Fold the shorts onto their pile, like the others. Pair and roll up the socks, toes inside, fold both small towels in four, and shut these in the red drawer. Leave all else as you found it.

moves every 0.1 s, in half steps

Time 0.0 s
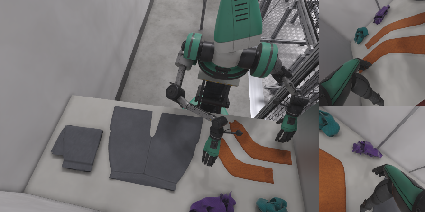C560 R554752313499600500470500405096t515488623i521606624m504606625r487607622l472604602e508727399 L658762348500600499530501595096t515512623i521394624m504394625r487393622l472396602e689751443

hold
E491498
E468493
E434486
E400478
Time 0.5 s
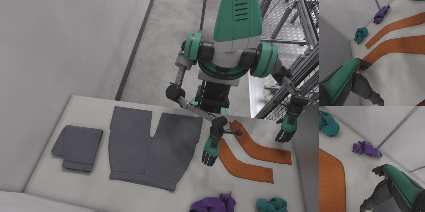C560 R554752313499600500470500405096t515488623i521606624m504606625r487607622l472604602e508727399 L658762348500600499530501595096t515512623i521394624m504394625r487393622l472396602e689751443

E374472
E361469
E363470
E380474
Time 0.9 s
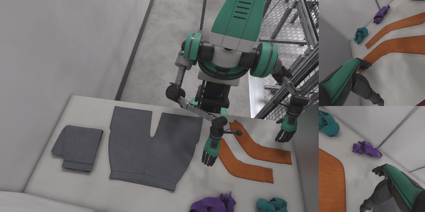C560 R554752313499600500470500405096t515488623i521606624m504606625r487607622l472604602e508727399 L658762348500600499530501595096t515512623i521394624m504394625r487393622l472396602e689751443

E411481
E447489
hold
hold
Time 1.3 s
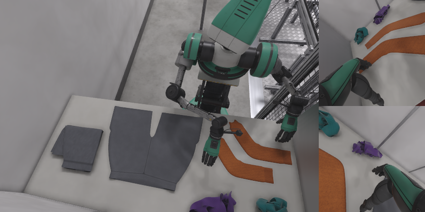C560 R554752313499600500470500405096t515488623i521606624m504606625r487607622l472604602e508727399 L658762348500600499530501595096t515512623i521394624m504394625r487393622l472396602e689751443

hold
hold
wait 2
E496498
E477491
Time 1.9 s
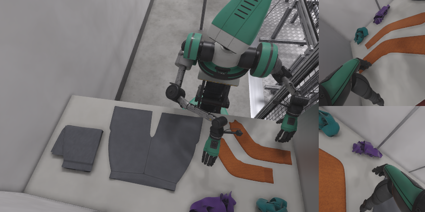C560 R554752313499600500470500405096t515488623i521606624m504606625r487607622l472604602e508727399 L658762348500600499530501595096t515512623i521394624m504394625r487393622l472396602e689751443

E445479
E411466
E388457
E384455
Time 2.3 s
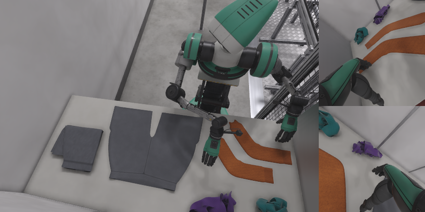C560 R554752313499600500470500405096t515488623i521606624m504606625r487607622l472604602e508727399 L658762348500600499530501595096t515512623i521394624m504394625r487393622l472396602e689751443

E401462
E435475
hold
hold
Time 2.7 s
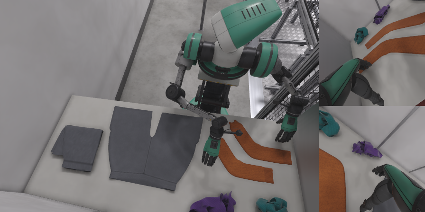C560 R554752313499600500470500405096t515488623i521606624m504606625r487607622l472604602e508727399 L658762348500600499530501595096t515512623i521394624m504394625r487393622l472396602e689751443

hold
hold
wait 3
E510500
E530500
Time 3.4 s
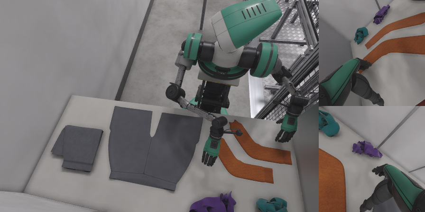C560 R554752313499600500470500405096t515488623i521606624m504606625r487607622l472604602e508727399 L658762348500600499530501595096t515512623i521394624m504394625r487393622l472396602e689751443

E558500
E587500
E614500
E638500
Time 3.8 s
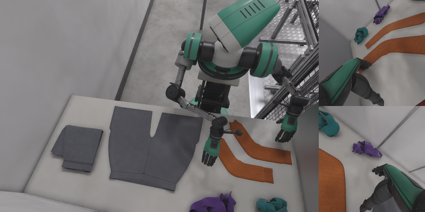C560 R554752313499600500470500405096t515488623i521606624m504606625r487607622l472604602e508727399 L658762348500600499530501595096t515512623i521394624m504394625r487393622l472396602e689751443

E657500
E670500
E677500
E677500
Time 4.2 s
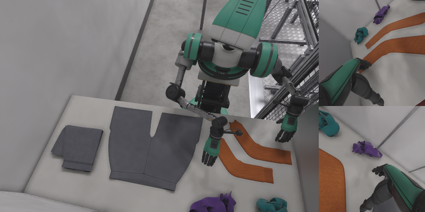C560 R554752313499600500470500405096t515488623i521606624m504606625r487607622l472604602e508727399 L658762348500600499530501595096t515512623i521394624m504394625r487393622l472396602e689751443

E671500
E658500
E639500
E616500
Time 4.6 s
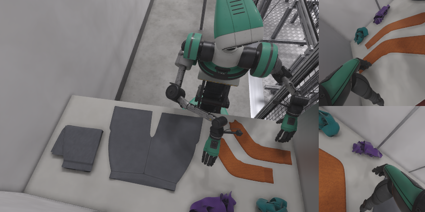C560 R554752313499600500470500405096t515488623i521606624m504606625r487607622l472604602e508727399 L658762348500600499530501595096t515512623i521394624m504394625r487393622l472396602e689751443

E588500
E557500
hold
hold
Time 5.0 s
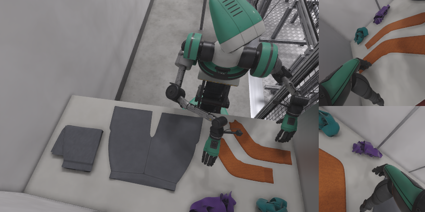C560 R554752313499600500470500405096t515488623i521606624m504606625r487607622l472604602e508727399 L658762348500600499530501595096t515512623i521394624m504394625r487393622l472396602e689751443

hold
hold
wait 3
E492502
E470508
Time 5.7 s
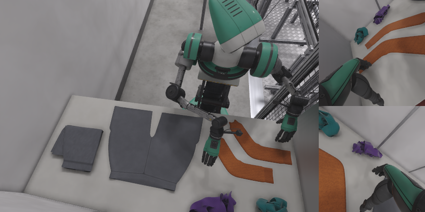C560 R554752313499600500470500405096t515488623i521606624m504606625r487607622l472604602e508727399 L658762348500600499530501595096t515512623i521394624m504394625r487393622l472396602e689751443

E439517
E405527
E375535
E355541
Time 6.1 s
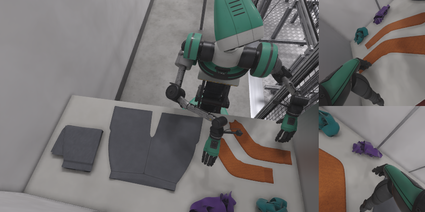C560 R554752313499600500470500405096t515488623i521606624m504606625r487607622l472604602e508727399 L658762348500600499530501595096t515512623i521394624m504394625r487393622l472396602e689751443

E345544
E347543
E361539
E385532
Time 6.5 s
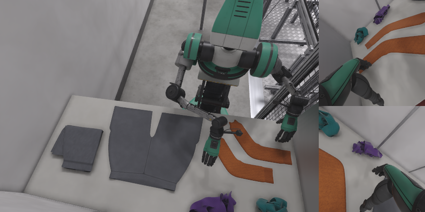C560 R554752313499600500470500405096t515488623i521606624m504606625r487607622l472604602e508727399 L658762348500600499530501595096t515512623i521394624m504394625r487393622l472396602e689751443

E419523
hold
hold
hold
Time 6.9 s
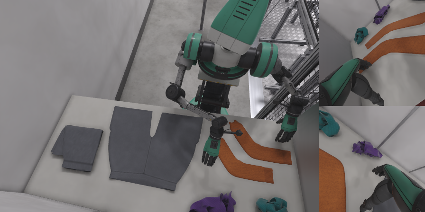C560 R554752313499600500470500405096t515488623i521606624m504606625r487607622l472604602e508727399 L658762348500600499530501595096t515512623i521394624m504394625r487393622l472396602e689751443

hold
hold
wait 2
B500499501
B500493505
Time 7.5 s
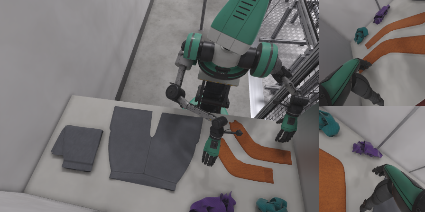C560 R554752313499600500470500405096t515488623i521606624m504606625r487607622l472604602e508727399 L659762348500600499530501595096t515512623i521394624m504394625r487393622l472396602e689751443

B501484511
B501473519
B502464525
L494496502 B502455531
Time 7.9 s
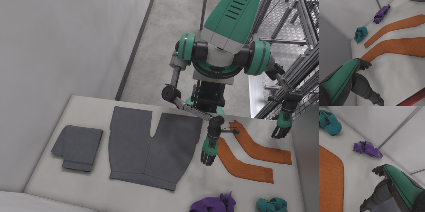C560 R551752314499600500475500403096t515488623i521606624m504606625r487607622l472604602e502727398 L653762355500600499524501597096t515512623i521394624m504394625r487393622l472396602e680751451

B503448536
B504442541
B505438545
R497500499 B505434548
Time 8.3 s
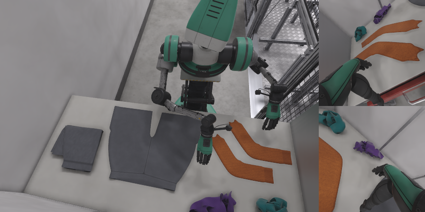C560 R545752315499600500487500401096t515488623i521606624m504606625r487607622l472604602e486727393 L641762369500600499512501599096t515512623i521394624m504394625r487393622l472396602e657751466

B505431549
B505430549
B505432548
B505435546
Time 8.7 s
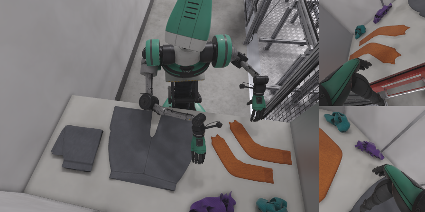C560 R537752317499600500501500400096t515488623i521606624m504606625r487607622l472604602e468727385 L625762383500600499498501600096t515512623i521394624m504394625r487393622l472396602e628751481

B504439543
B504444539
B503451535
B502459529
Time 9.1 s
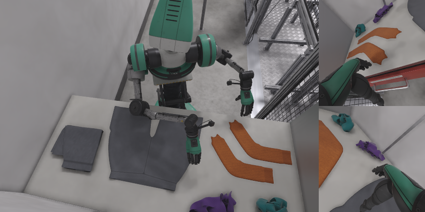C560 R531752316499600500511500401096t515488623i521606624m504606625r487607622l472604602e455727376 L612762391500600499489501599096t515512623i521394624m504394625r487393622l472396602e602751490

B501468523
B501477516
B501488509
hold
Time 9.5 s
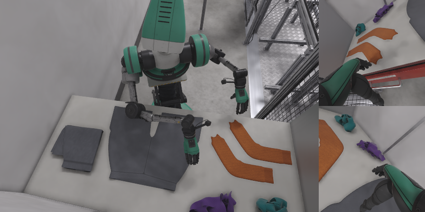C560 R528752316500600500516500401096t515488623i521606624m504606625r487607622l472604602e449727372 L606762395501600499483501599096t515512623i521394624m504394625r487393622l472396602e590751494

hold
hold
hold
hold
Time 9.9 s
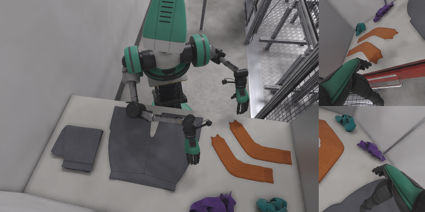C560 R529752316499600500516500401096t515488623i521606624m504606625r487607622l472604602e449727372 L606762395500600499483501599096t515512623i521394624m504394625r487393622l472396602e590751494

hold
hold
hold
R495500495498496500500t500505501i500495501m500494500r500495500l500496502 L491496496500506500500t500495501i500505501m500506500r500506500l500504502
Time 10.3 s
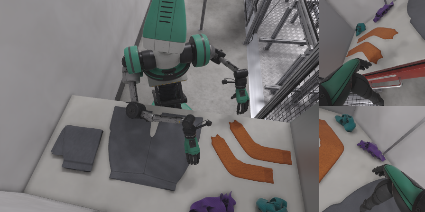C560 R529752316499600500516500401096t515488623i521605624m504606625r487606622l472604602e449727372 L606762395500600499484501599096t515512623i521395624m504394625r487393622l472396602e590751494

R485500489498492500500t500511501i500489501m500489500r500489500l500492504 L479492490500514500500t500489501i500511501m500511500r500511500l500508504
R478500483497486503500t500511501i500488501m500488500r500488500 L467490483500522500500t500489501i500512501m500512500r500512500l500508504
R474498477497482503500t500513500i500488500m500488500r500488500l500495502 L460490478500528500500t500487500i500512500m500512500r500512500
R471500474496478501500t500512500i500489500m500488500r500488500l501494503 L458490477500532500500t500488500i500511500m500512500r500512500l501506503
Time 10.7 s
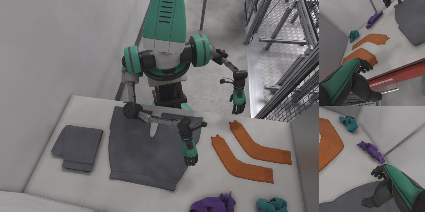C560 R525752313498600498525498403076t515501624i521592626m504593625r488593622l472596606e445727372 L600761391500600499498501600076t515499624i521408626m504407625r488407622l472404607e594749491

R471500474496478501500t500512500i500489500m500488500r500488500l501490503 L458490477500534500500t500488500i500511500m500512500r500512500l501510503
R471500474495480503500t500505500i500499500m500499500r500494500l500490502 L458490477500532502500t500495500i500501500m500501500r500506500l500509502
R471500474495480503500t501517499i500493500m500496500r500495500l500491501 L458490479500532502500t501483499i500507500m500504500r500505500l500509501
R471500474494480501500t500503500i500496500m500496500l500496500 L458492479500532500500t500497500i500504500m500504500l500503500
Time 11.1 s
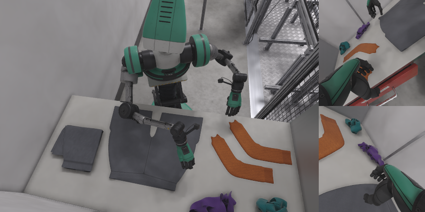C560 R519753306496600493542495409050t515517624i521581626m504584625r488582622l472584609e439727372 L591759386500600500524500597050t516483624i521419626m504417625r488418622l473416609e600747485

R474502475496480501500t500508499i500495499m500495499l500497500 L459494481498532500500t500492499i500505499m500504499l500503500
R474500475496480501500t499495500i500499500m500497500l500499500 L461496482500532502500t499505500i500501500m500503500
R474500475495478503500 L461496482500532502500m500501500
R476500477495478503500i500501500 L461496482500532500500i500499500
